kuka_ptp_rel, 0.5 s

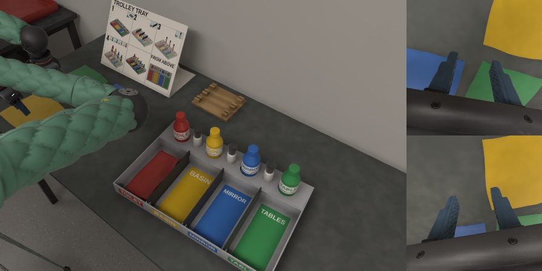R joints 67 -5 -95 105 57 -97 109, 464 321 129, 18 -1 -98, -1 100 -1, 45. L joints 95 62 -120 123 77 -67 64, 603 322 129, 0 0 -100, -1 100 0, 45. Torso joints 795. Base. Camera 207 -701 922, 52 41 -75, 62 -79 0

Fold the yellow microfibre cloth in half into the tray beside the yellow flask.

R: PTP_REL {A1 -1.44, A2 -8.70, A3 -0.37, A4 -10.74, A5 -0.68, A6 1.51, A7 -0.96}
L: PTP_REL {A1 0.39, A2 8.03, A3 -1.56, A4 -1.79, A5 -0.59, A6 1.21, A7 -10.20}
